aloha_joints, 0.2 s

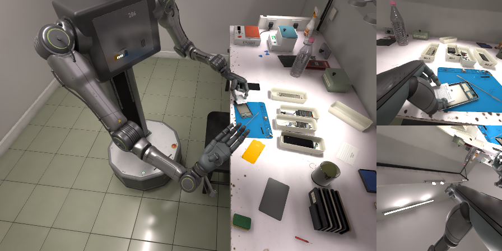R joints 36 0 50 142 -76 83, 738 -51 1073, 20 11 97, 6 99 -12, 114, tips 18 -44 125, 25 155 125, 5 154 126, -15 155 122, -37 148 100. L joints -14 31 120 7 -58 85, 507 446 792, 51 -36 -78, -57 -82 1, 23, tips 18 -29 148, 18 -86 149, 8 -54 74, -12 -51 67, -26 -49 60. Torso joints 753. Camera 912 -456 1658, -44 47 -77, 74 67 -1
[-0.243, 0.540, 2.098, 0.116, -1.004, 1.481, 0.20, 0.018, -0.029, 0.148, 0.018, -0.086, 0.149, 0.008, -0.054, 0.074, -0.012, -0.051, 0.067, -0.026, -0.049, 0.060, 0.634, 0.006, 0.878, 2.478, -1.332, 1.454, 1.00, 0.018, -0.044, 0.125, 0.025, 0.155, 0.125, 0.005, 0.154, 0.126, -0.015, 0.155, 0.122, -0.037, 0.148, 0.100, 0.753]

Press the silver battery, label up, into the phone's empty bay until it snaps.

[-0.242, 0.537, 2.101, 0.114, -1.007, 1.479, 0.07, 0.019, -0.037, 0.146, 0.019, -0.077, 0.147, 0.008, -0.054, 0.075, -0.013, -0.051, 0.067, -0.026, -0.049, 0.060, 0.633, 0.008, 0.879, 2.479, -1.333, 1.455, 1.00, 0.017, -0.043, 0.125, 0.025, 0.154, 0.125, 0.005, 0.154, 0.126, -0.015, 0.156, 0.122, -0.037, 0.149, 0.098, 0.753]
